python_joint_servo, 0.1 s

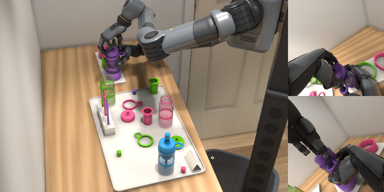R joints 12 -3 -30 77 25 -10 59, 619 108 89, 24 94 -25, 97 -25 0, 51, tips 18 13 124, 27 80 125, 6 80 125, -14 43 57. L joints 61 39 -72 95 36 -97 111, 623 111 154, -2 1 -100, -72 -69 1, 50, tips 17 -12 123, 26 -79 124, 6 -79 124, -14 -43 56. Torso joints 770. Camera -85 1511 1183, 28 -72 -64, -93 -37 0
right.servo_j([0.210, -0.054, -0.528, 1.340, 0.440, -0.182, 1.026])
right.gripper.move(0.051)
right.move_thumb(0.018, 0.013, 0.124)
right.move_index(0.027, 0.080, 0.125)
right.move_middle(0.006, 0.080, 0.125)
right.move_ring(-0.014, 0.043, 0.057)
left.servo_j([1.058, 0.673, -1.260, 1.659, 0.630, -1.690, 1.944])
left.gripper.move(0.050)
left.move_thumb(0.017, -0.012, 0.123)
left.move_index(0.026, -0.079, 0.124)
left.move_middle(0.006, -0.079, 0.124)
left.move_ring(-0.014, -0.043, 0.056)
torso.move(0.770)

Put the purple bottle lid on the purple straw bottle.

right.servo_j([0.211, -0.053, -0.528, 1.339, 0.442, -0.182, 1.027])
right.gripper.move(0.036)
right.move_thumb(0.020, 0.043, 0.118)
right.move_index(0.026, 0.065, 0.123)
right.move_middle(0.006, 0.066, 0.121)
right.move_ring(-0.013, 0.043, 0.057)
left.servo_j([1.029, 0.798, -1.279, 1.770, 0.592, -1.452, 1.684])
left.gripper.move(0.036)
left.move_thumb(0.018, -0.028, 0.122)
left.move_index(0.026, -0.071, 0.124)
left.move_middle(0.006, -0.071, 0.122)
left.move_ring(-0.013, -0.043, 0.056)
